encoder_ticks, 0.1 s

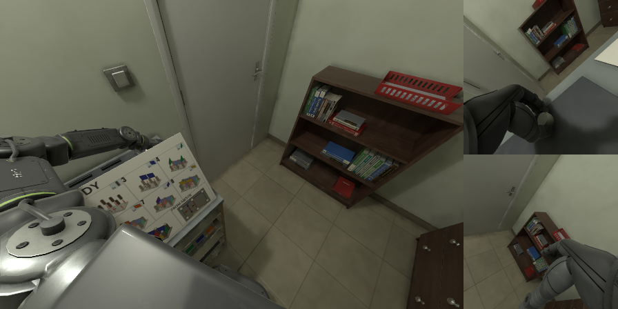R joints -23 134 46 93 111 -69 35, 525 -265 486, 0 0 -100, 100 0 0, 81, tips 13 -11 103, 18 89 104, 3 90 105, -10 90 102, -24 88 86. L joints 60 83 -94 75 134 -29 -60, 452 533 22, 0 0 -100, -93 37 0, 18, tips 12 -22 104, 21 -52 106, 5 -54 105, -8 -34 51, -17 -33 46. Torso joints 851. Base. Head 23 49. Camera 125 32 598, 61 26 -75, 39 -92 0
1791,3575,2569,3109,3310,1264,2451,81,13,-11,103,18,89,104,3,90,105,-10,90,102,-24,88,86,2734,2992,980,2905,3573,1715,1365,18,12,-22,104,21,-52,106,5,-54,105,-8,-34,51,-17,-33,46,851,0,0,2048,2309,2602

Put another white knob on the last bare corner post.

1792,3575,2569,3110,3310,1264,2451,81,13,-10,103,18,89,104,3,90,105,-11,90,102,-24,88,86,2747,3004,982,2919,3549,1705,1388,4,15,-37,100,19,-44,104,5,-48,103,-8,-34,49,-17,-33,45,851,0,0,2048,2309,2602
